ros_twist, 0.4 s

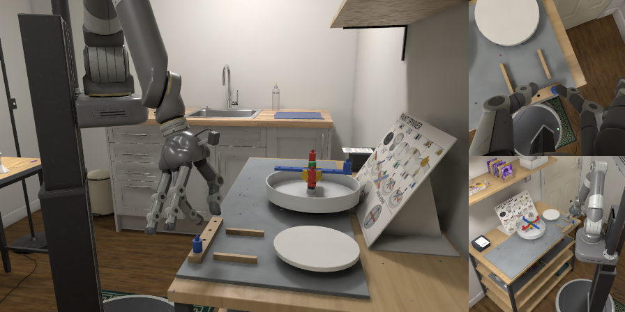R 220 -501 112, 22 -34 -91, -84 -55 0, 32, tips 0 -29 176, 30 124 157, 0 27 178, -30 124 157. Base. Camera 33 -1181 416, 34 91 -25, 93 -36 -2

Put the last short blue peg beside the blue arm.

twist: {linear: {x: -0.052, y: -0.012, z: -0.061}, angular: {x: 0.00, y: 0.00, z: -0.02}}
gripper: {position: 0.033}
thumb: {thumb_x: 0.000, thumb_y: 0.000, thumb_z: 0.000}
index: {index_x: 0.000, index_y: 0.000, index_z: 0.000}
middle: {middle_x: 0.000, middle_y: 0.000, middle_z: 0.000}
ring: {ring_x: 0.000, ring_y: 0.000, ring_z: 0.000}
cmd_vel: {linear: {x: 0.000, y: 0.000}, angular: {z: 0.000}}
